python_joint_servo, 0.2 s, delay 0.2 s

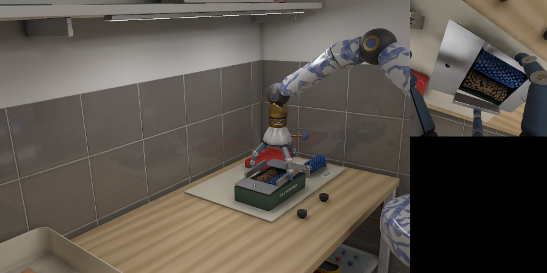R joints 16 47 23 81 -20 56 -82, 610 -11 89, 1 0 -100, -6 100 0, 142, tips 0 -112 126, 71 36 144, -72 38 144. Torso joints 525. Base. Camera -127 1043 586, 69 -67 -28, -71 -70 -4
arm.servo_j([0.275, 0.817, 0.403, 1.411, -0.350, 0.973, -1.424])
arm.gripper.move(0.142)
arm.move_thumb(0.000, -0.112, 0.126)
arm.move_index(0.071, 0.036, 0.144)
arm.move_middle(-0.072, 0.038, 0.144)
torso.move(0.525)
base.move(0.000, 0.000, 0.000)

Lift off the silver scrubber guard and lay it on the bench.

arm.servo_j([0.284, 0.779, 0.416, 1.393, -0.332, 1.028, -1.437])
arm.move_index(0.051, 0.032, 0.148)
arm.move_middle(-0.053, 0.034, 0.149)
